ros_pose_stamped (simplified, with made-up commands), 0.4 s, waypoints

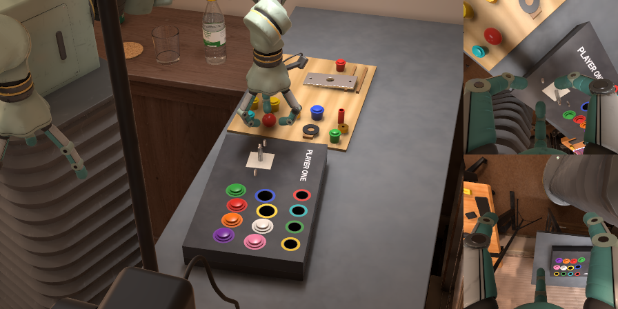R 305 -168 275, 0 0 -100, 0 100 0, 142, tips 0 -82 147, 71 41 147, -71 41 147. L 380 351 114, 0 -1 -100, 96 27 0, 47, tips 0 32 133, 27 -15 133, -27 -16 133. Base. Camera 1208 -625 1022, -55 57 -61, 74 67 -5
right_pose: {position: {x: 0.3050, y: -0.1684, z: 0.2745}, orientation: {x: -0.001, y: -1.000, z: 0.000, w: 0.002}}
right_gripper: {position: 0.1421}
right_thumb: {thumb_x: 0.0000, thumb_y: -0.0818, thumb_z: 0.1467}
right_index: {index_x: 0.0707, index_y: 0.0408, index_z: 0.1467}
right_middle: {middle_x: -0.0707, middle_y: 0.0408, middle_z: 0.1467}
left_pose: {position: {x: 0.3802, y: 0.3507, z: 0.1139}, orientation: {x: 0.606, y: 0.795, z: -0.002, w: 0.001}}
left_gripper: {position: 0.0467}
left_thumb: {thumb_x: 0.0000, thumb_y: 0.0317, thumb_z: 0.1328}
left_index: {index_x: 0.0270, index_y: -0.0154, index_z: 0.1327}
left_middle: {middle_x: -0.0270, middle_y: -0.0160, middle_z: 0.1326}
base: {forward: 0.0000, left: 0.0000, turn_left: 0.000}

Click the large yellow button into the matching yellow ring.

right_pose: {position: {x: 0.3050, y: -0.1685, z: 0.2743}, orientation: {x: -0.001, y: -1.000, z: 0.000, w: 0.002}}
left_pose: {position: {x: 0.2792, y: 0.4828, z: 0.0853}, orientation: {x: 0.503, y: 0.864, z: -0.001, w: 0.000}}
left_gripper: {position: 0.0466}
left_index: {index_x: 0.0271, index_y: -0.0153, index_z: 0.1329}
left_middle: {middle_x: -0.0270, middle_y: -0.0162, middle_z: 0.1327}
